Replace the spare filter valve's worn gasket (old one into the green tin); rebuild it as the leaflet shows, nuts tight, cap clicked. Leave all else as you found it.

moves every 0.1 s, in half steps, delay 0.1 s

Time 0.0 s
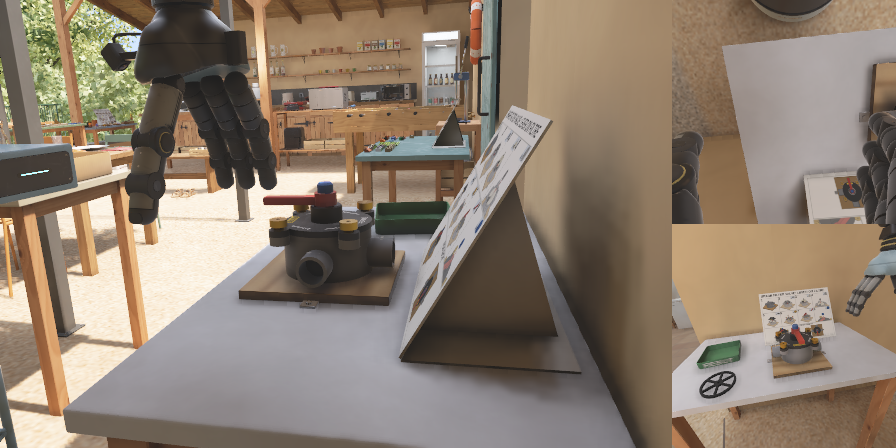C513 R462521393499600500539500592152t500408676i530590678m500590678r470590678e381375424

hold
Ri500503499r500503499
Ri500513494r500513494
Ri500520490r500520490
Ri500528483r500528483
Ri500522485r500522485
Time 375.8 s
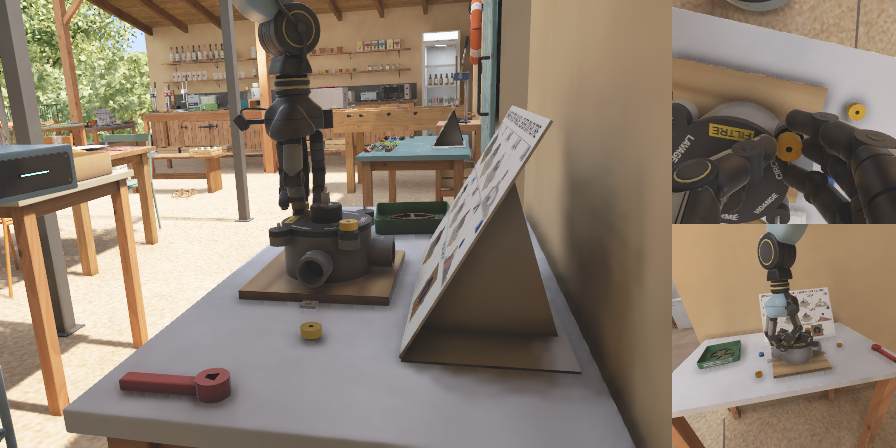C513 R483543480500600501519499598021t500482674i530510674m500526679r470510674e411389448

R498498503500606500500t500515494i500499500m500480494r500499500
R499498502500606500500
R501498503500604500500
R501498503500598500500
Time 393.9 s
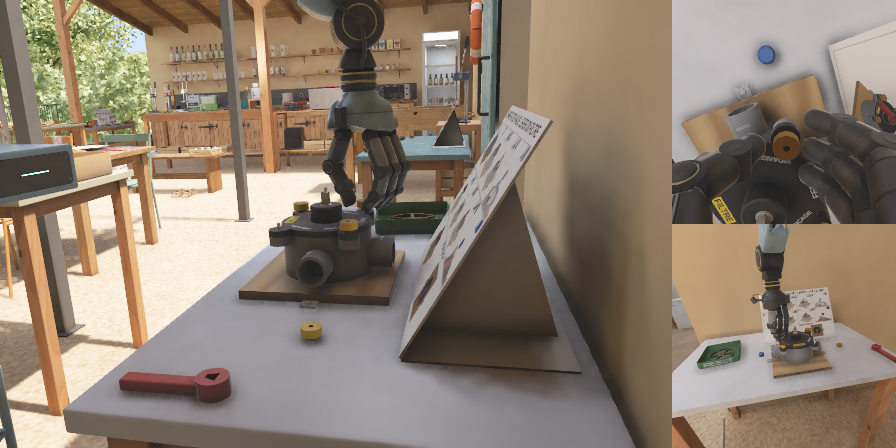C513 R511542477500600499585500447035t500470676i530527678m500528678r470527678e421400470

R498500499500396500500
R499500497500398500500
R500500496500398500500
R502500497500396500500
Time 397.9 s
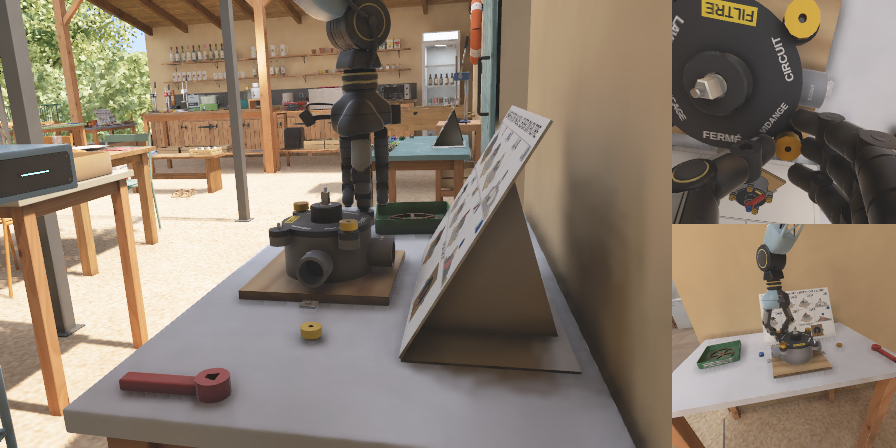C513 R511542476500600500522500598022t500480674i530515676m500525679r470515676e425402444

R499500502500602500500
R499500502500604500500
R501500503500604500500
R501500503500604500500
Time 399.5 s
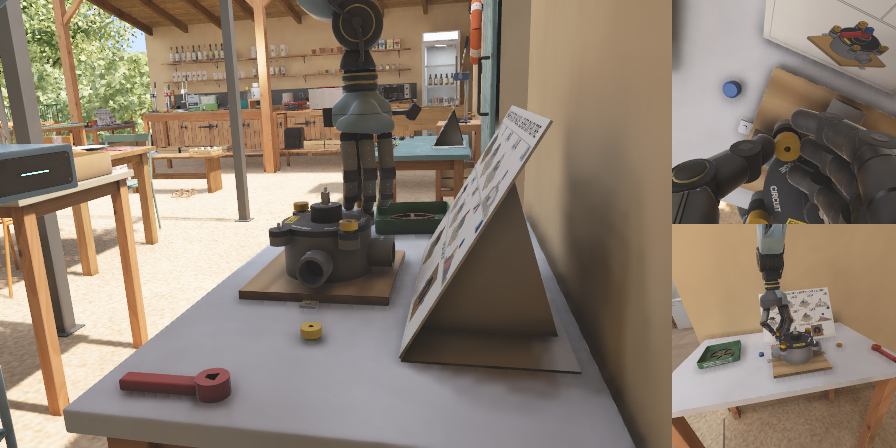C513 R511542478500600500500500400022t500480675i530515676m500525679r470515676e419402483

R502500497500602500500
R502500497500604500500
R502500497500604500500
R502500497500604500500
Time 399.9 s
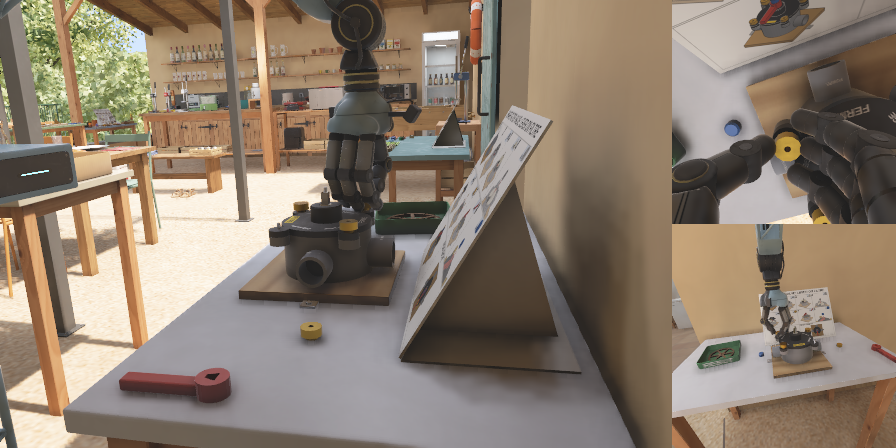C513 R512542477500600500433500425022t500480675i530515676m500525679r470515676e419405492

R500500496500602500500
R500500496500578500500
R501500498500538500500
R500500500500510500500
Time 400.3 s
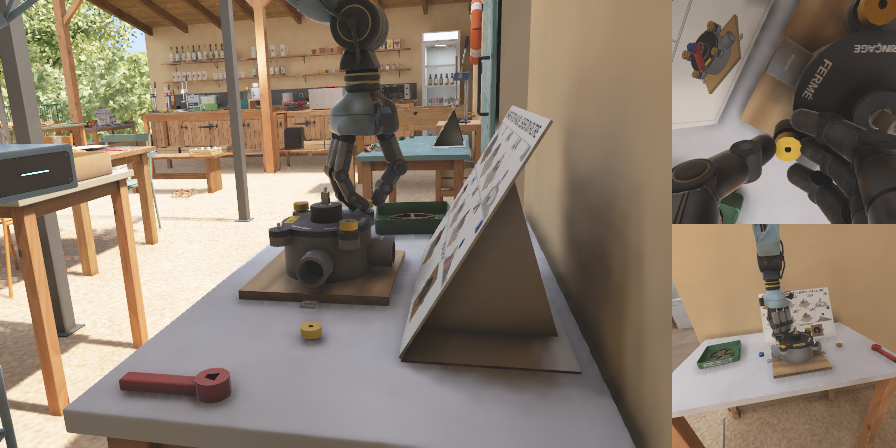C513 R512542477500600500401500483022t500480675i530515676m500525679r470515676e418409500

Rt500508497
hold
Rt500506498m500491497
R498500499500498500500t500502499m500497499
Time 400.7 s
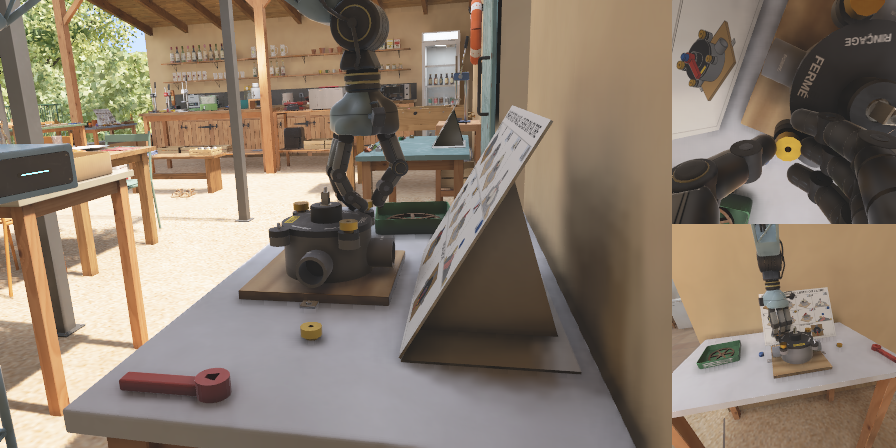C513 R512542477500600500401500488022t500480675i530515676m500526679r470515676e418410501

R498500499500488500500t500499500m500501500
R497500501500454500500i500501500r500501500
R497500501500420500500t500499500i500502500m500501500r500502500
R497500501500402500500t500499500m500501500
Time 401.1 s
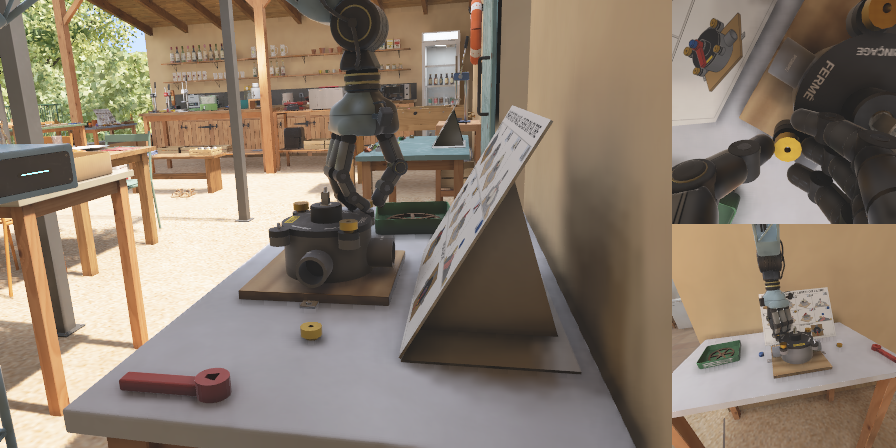C513 R512542477500600500405500468026t500478675i530515676m500527679r470515676e418409499

R497500501500398500500t500497500i500504500m500503500r500504500e503482460
R497498501500396500500t500494500i500509501m500504500r500508501
R497498501500396500500t500492500i500509501m500502499r500509501
R498498499500396500500t500494500i500507501m500499499r500507501
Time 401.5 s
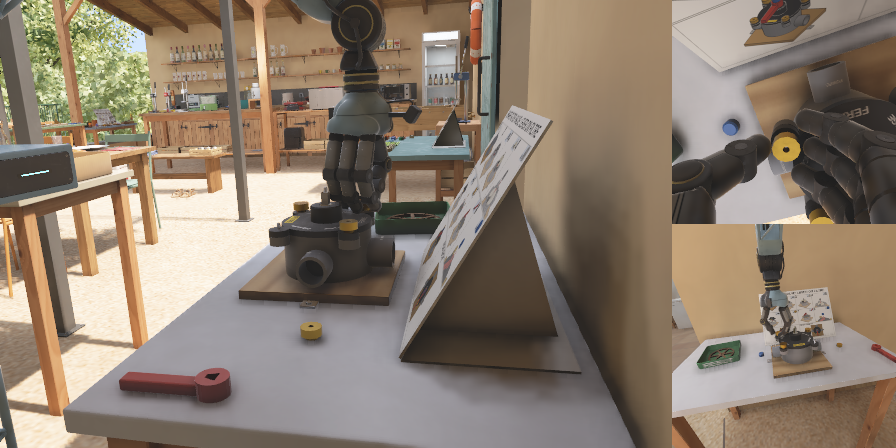C513 R512542477500600500450500413033t500474675i530521677m500530679r470521677e419405491

R497500501500398500500t500497500i500504501m500498499r500505501
R497498501500398500500t500500501m500498500
R498500499500396500500i500502501
R498500499500396500500m500499500
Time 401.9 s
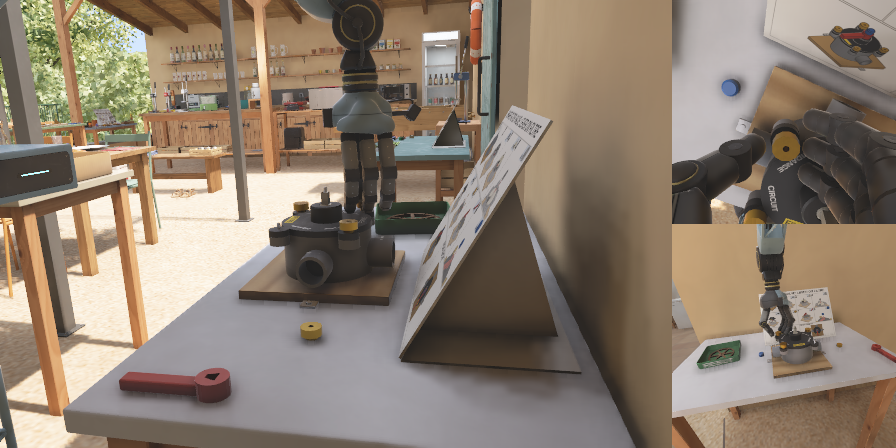C513 R511542477500600500520500402035t500470676i530526678m500528678r470527678e420402482

R498500499500396500500
R497498498500398500500
R499498497500398500500
R499500497500398500500
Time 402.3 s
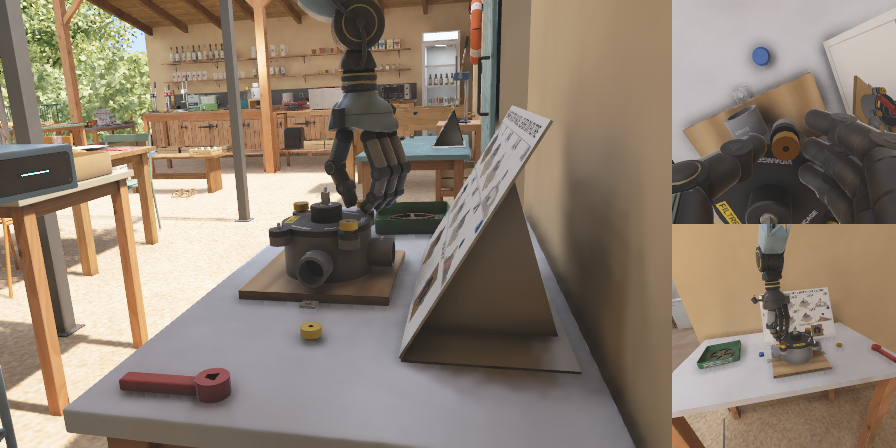C513 R511542477500600499580500441034t500471676i530527678m500528678r470527678e421400472

R499500497500396500500
R499500497500396500500
R499498497500396500500
R499498497500398500500
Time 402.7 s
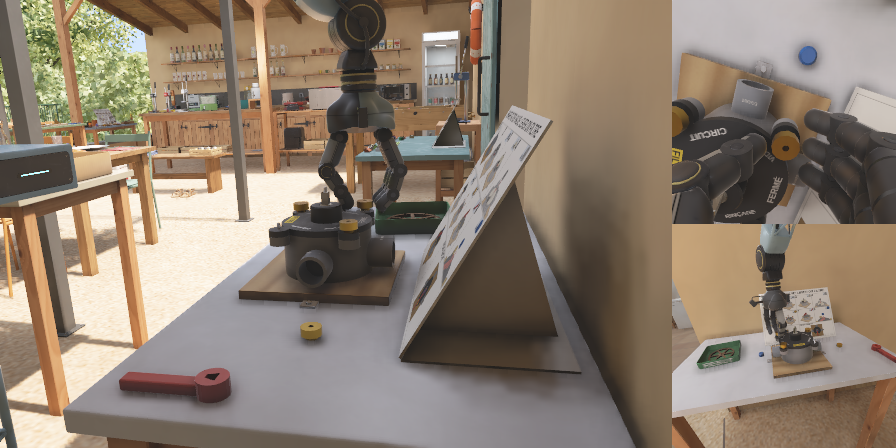C513 R511542477500600500600500510034t500471676i530527678m500528678r470527678e422399462

R501500498500398500500
R501500498500398500500
R502500497500396500500
R501500498500396500500
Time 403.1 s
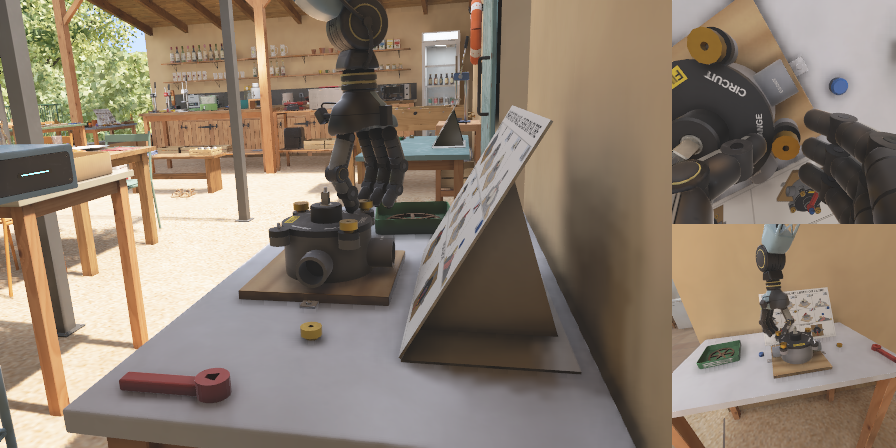C513 R511542476500600500568500573034t500471676i530527678m500528678r470527678e423400453

R501500498500396500500
R503500499497398501500
R503500499498398499500
R502500501500396500500
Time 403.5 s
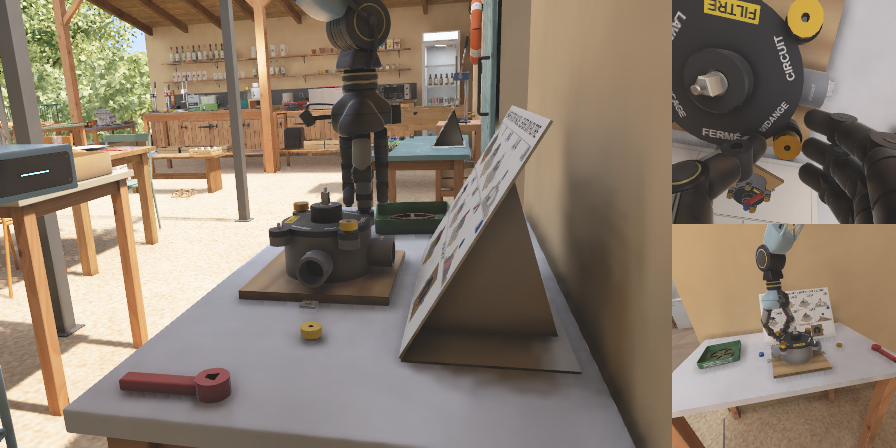C513 R511542476500600499502501600034t500471676i530527678m500528678r470527678e425402443

R500502500500396500500
R503500499500398500500
R502500501500398500500
R502500501500398500500
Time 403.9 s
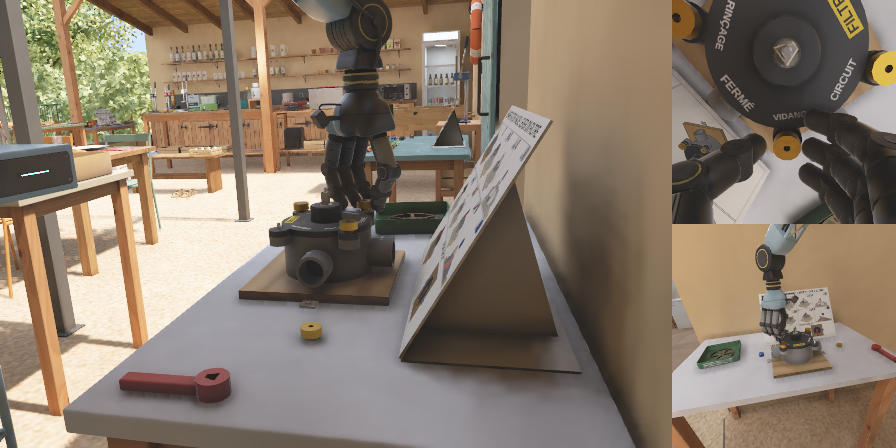C513 R512542476500600500435500576034t500471676i530527678m500528678r470527678e427406434

R499500502500398500500
R499500502500406500500
R500500500498440499500
R500500500500476500500
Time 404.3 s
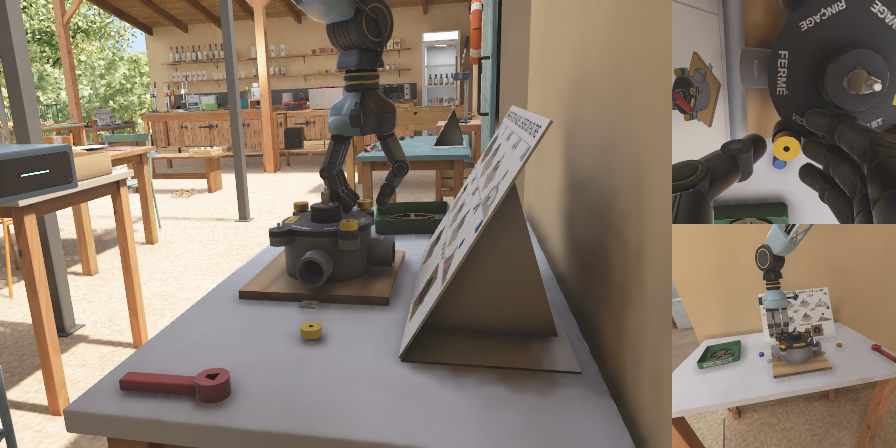C513 R512542476500600500402500518034t500471676i530527678m500528678r470527678e429410425

hold
R500500500
hold
R500500500t500504500i500496500m500496500r500497501
R501500498500502500500t500508500i500493500m500492500r500494501
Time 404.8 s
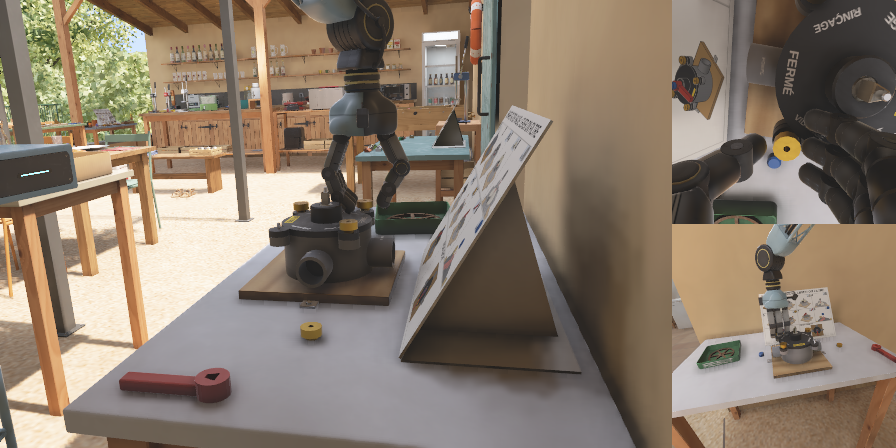C513 R512542477500600500401500514034t500471676i530527678m500528678r470527678e430411424

R501500498500504500500t500506500i500490500m500490500r500491500
R503500499500506500500t500506500i500495500m500500499r500494500
Rt500506500i500495500r500494500
R503500499500504500500t500505498i500499499m500494498r500498499
